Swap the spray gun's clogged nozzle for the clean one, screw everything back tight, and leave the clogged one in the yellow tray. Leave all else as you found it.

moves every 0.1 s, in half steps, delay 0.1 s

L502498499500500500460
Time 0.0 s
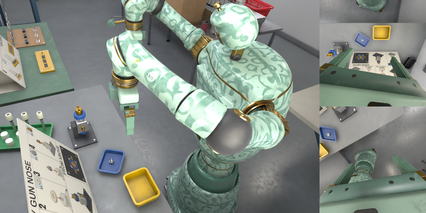C542 R482628468500600501474499597110e503593534 L484622373500600500525500403110e539582327

R508500508 L503502503500526500460
R519498518 L502506508500566500466
R531498531 L503508512500592500500
R542498543 L504508514500598500500
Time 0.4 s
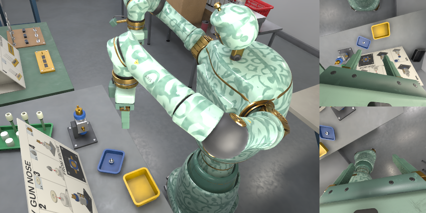C542 R486628472500600501474499597110e506594538 L485623374500600500483500401064e537586327

R548498549 L504508514500598500500
R551500551 L504508514500600500500
R551500551 L504508514500600500500e486526502
R548498549 L504510514500598500500e492514502
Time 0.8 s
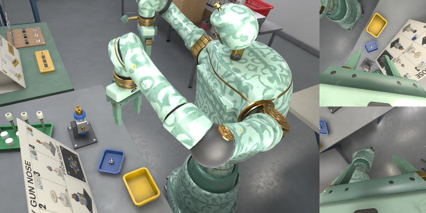C542 R496628483499600500474500597110e515598548 L485625377500600500421501439064e533593327

R543498545499500498500 L505508511500598500500e493508504
R536498536 L505508511500600500500e491512504
R526500526e530508521 L503508512501598502500e493510504
R517500518e527500516 L503510512500598500500e494504502
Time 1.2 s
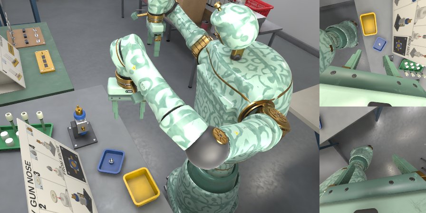C542 R503628491500600500474500597110e523602554 L486627380500600500400500509064e531596328

R511498510e517496508 L503508512500600500500e493502504
Re509494504 L504508514500600500500e493508504
L504508514501598502500e493510504
L503508512501598502500e493510504
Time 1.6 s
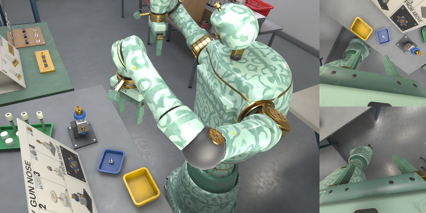C542 R505628492500600500475500597110e525601556 L486629382500600500433500574064e530597329

L503508512500600500500e495508503
L503508512498600501500e492506508
L504508514500598500500e493508506
L505510513500598500500e495508503
